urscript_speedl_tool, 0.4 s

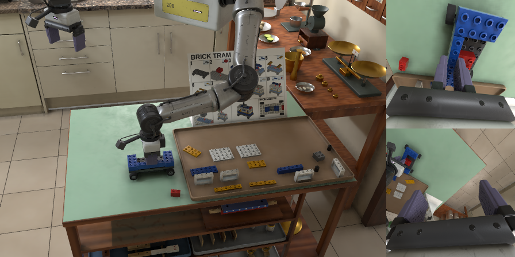R -375 521 1100, 0 100 0, -88 0 47, 94. L -112 884 969, 0 100 0, -21 0 98, 15. Base. Camera 958, 2 61 79, 100 -4 0

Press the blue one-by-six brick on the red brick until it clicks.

speedl(in_tool([0.000, 0.000, 0.000, 0.00, 0.00, 0.00]), a=5) # right
rq_move(0) # right
speedl(in_tool([-0.004, -0.014, 0.020, 0.00, 0.00, 0.00]), a=5) # left
rq_move(213) # left
set_base([0.000, 0.000, 0.000])
